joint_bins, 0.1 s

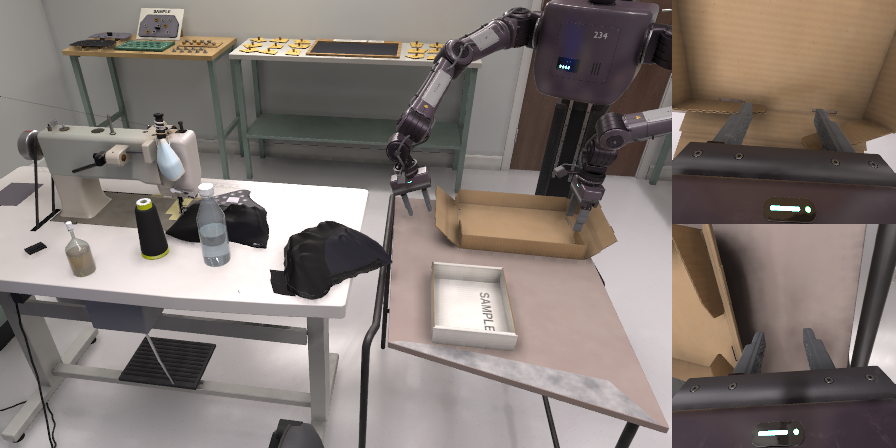R joints 82 20 -128 32 -61 49 -95, 596 -265 745, -16 31 -94, 42 -84 -35, 46. L joints 77 42 -104 110 -66 -19 -89, 400 130 746, 6 -7 -100, -90 -45 -2, 76. Torso joints 677. Base. Camera 1809 280 1528, -69 -48 -54, -57 82 0

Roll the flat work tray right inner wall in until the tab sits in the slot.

132 137 142 149 124 114 134 106 128 128 128 128 128 128 128 176 128 128 128 128
